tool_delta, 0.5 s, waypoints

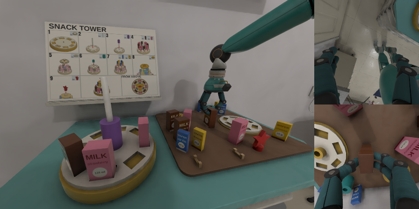R 247 175 448, 1 100 -1, -99 0 -11, 25, tips 0 -22 145, 12 20 146, -12 20 147. L -384 -60 -111, 0 100 0, 82 0 57, 126, tips 0 75 145, 12 -74 147, -12 -74 147. Base. Head -35 18. Camera 262, 0 31 95, 100 0 0

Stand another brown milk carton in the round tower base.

R505508426500500500485t500515495i500489496m500489496 L500500500 B500500500 E501500
